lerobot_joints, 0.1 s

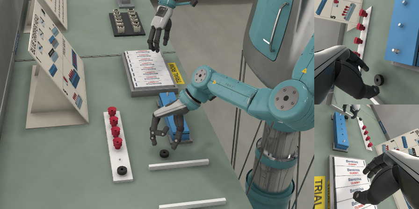R joints 6 74 -33 111 81 -36 -29, 355 -329 131, 0 0 -100, 67 74 0, 46, tips 15 16 124, 21 77 125, 4 77 125. L joints 35 28 -77 97 0 -68 40, 426 121 41, 15 37 -92, -87 50 5, 26, tips 15 -18 124, 15 -76 125, 6 -44 74. Torso joints 478. Base. Camera 645 1084 805, -17 -82 -54, -98 18 3
{"right_j1.pos": 5.9, "right_j2.pos": 74.1, "right_j3.pos": -33.3, "right_j4.pos": 110.7, "right_j5.pos": 81.5, "right_j6.pos": -35.8, "right_j7.pos": -28.6, "right_grip.pos": 48, "right_thumb_x.pos": 15.3, "right_thumb_y.pos": 16.1, "right_thumb_z.pos": 124.1, "right_index_x.pos": 21.1, "right_index_y.pos": 77.4, "right_index_z.pos": 125.3, "right_middle_x.pos": 4.0, "right_middle_y.pos": 77.4, "right_middle_z.pos": 125.2, "left_j1.pos": 35.2, "left_j2.pos": 27.7, "left_j3.pos": -76.5, "left_j4.pos": 96.7, "left_j5.pos": -0.1, "left_j6.pos": -68.0, "left_j7.pos": 40.0, "left_grip.pos": 27, "left_thumb_x.pos": 14.9, "left_thumb_y.pos": -18.5, "left_thumb_z.pos": 124.5, "left_index_x.pos": 15.2, "left_index_y.pos": -76.0, "left_index_z.pos": 125.3, "left_middle_x.pos": 5.8, "left_middle_y.pos": -43.7, "left_middle_z.pos": 73.9, "t1.pos": 477.8, "forward.pos": 0.0, "left.pos": 0.0, "turn_left.pos": 0.0}

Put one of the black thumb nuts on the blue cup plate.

{"right_j1.pos": 5.9, "right_j2.pos": 74.1, "right_j3.pos": -33.3, "right_j4.pos": 110.7, "right_j5.pos": 81.4, "right_j6.pos": -35.8, "right_j7.pos": -28.5, "right_grip.pos": 49, "right_thumb_x.pos": 15.3, "right_thumb_y.pos": 16.3, "right_thumb_z.pos": 124.1, "right_index_x.pos": 21.1, "right_index_y.pos": 77.4, "right_index_z.pos": 124.8, "right_middle_x.pos": 4.1, "right_middle_y.pos": 77.5, "right_middle_z.pos": 125.1, "left_j1.pos": 36.5, "left_j2.pos": 32.9, "left_j3.pos": -75.1, "left_j4.pos": 98.0, "left_j5.pos": 10.3, "left_j6.pos": -57.1, "left_j7.pos": 35.3, "left_grip.pos": 27, "left_thumb_x.pos": 14.8, "left_thumb_y.pos": -18.6, "left_thumb_z.pos": 124.4, "left_index_x.pos": 15.2, "left_index_y.pos": -75.5, "left_index_z.pos": 125.2, "left_middle_x.pos": 5.7, "left_middle_y.pos": -43.8, "left_middle_z.pos": 74.2, "t1.pos": 477.8, "forward.pos": 0.0, "left.pos": 0.0, "turn_left.pos": 0.0}
